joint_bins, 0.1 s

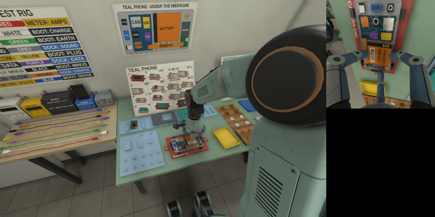R joints 4 10 118 -4 49 27, 347 -41 837, -16 -5 -99, 87 -47 -12, 58, tips 0 -40 142, 27 16 144, -34 20 141. Torso joints 145. Base. Head -14 46. Camera 61 190 1397, 68 -17 -72, -25 -97 0

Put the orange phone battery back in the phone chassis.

128 128 128 128 128 128 137 128 127 128 130 129 127 128 128 128 128 128 128 128 128 128
